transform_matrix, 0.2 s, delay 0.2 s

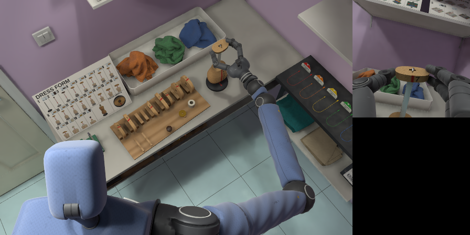R 1003 -245 316, 74 67 4, 66 -74 15, 72, tips 0 -48 176, 15 44 178, -15 48 178. Base. Camera -58 -271 1668, 44 12 -89, 16 -99 -5
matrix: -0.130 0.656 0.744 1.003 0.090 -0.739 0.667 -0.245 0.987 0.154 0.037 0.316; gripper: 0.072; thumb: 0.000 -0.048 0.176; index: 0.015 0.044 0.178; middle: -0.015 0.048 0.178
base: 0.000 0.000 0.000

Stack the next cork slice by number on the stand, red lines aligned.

matrix: -0.051 0.664 0.746 1.004 0.016 -0.747 0.665 -0.246 0.999 0.046 0.027 0.320; gripper: 0.057; thumb: 0.000 -0.042 0.176; index: 0.015 0.043 0.177; middle: -0.015 0.041 0.177
